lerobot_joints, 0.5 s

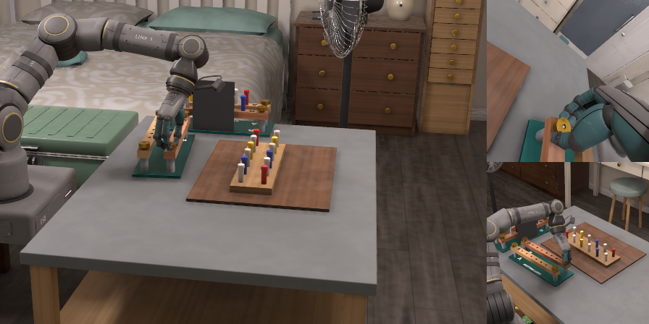R joints 107 -50 104 85 15 95 110, 433 92 78, 0 0 -100, -40 -92 0, 19, tips 12 22 105, 18 54 105, 4 54 105. Torso joints 364. Base. Camera 834 -1588 662, -13 93 -34, 99 15 2
{"j1.pos": 107.0, "j2.pos": -50.5, "j3.pos": 104.3, "j4.pos": 85.0, "j5.pos": 14.6, "j6.pos": 95.3, "j7.pos": 110.4, "grip.pos": 24, "thumb_x.pos": 12.2, "thumb_y.pos": 21.9, "thumb_z.pos": 104.5, "index_x.pos": 18.0, "index_y.pos": 53.6, "index_z.pos": 105.0, "middle_x.pos": 3.6, "middle_y.pos": 54.1, "middle_z.pos": 104.9, "t1.pos": 364.3, "forward.pos": 0.0, "left.pos": 0.0, "turn_left.pos": 0.0}

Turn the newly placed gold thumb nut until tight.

{"j1.pos": 73.2, "j2.pos": -27.9, "j3.pos": 89.7, "j4.pos": 115.2, "j5.pos": -8.3, "j6.pos": 51.3, "j7.pos": 75.3, "grip.pos": 35, "thumb_x.pos": 11.6, "thumb_y.pos": 17.2, "thumb_z.pos": 104.8, "index_x.pos": 17.9, "index_y.pos": 57.5, "index_z.pos": 105.0, "middle_x.pos": 3.6, "middle_y.pos": 59.0, "middle_z.pos": 105.0, "t1.pos": 364.5, "forward.pos": 0.0, "left.pos": 0.0, "turn_left.pos": 0.0}
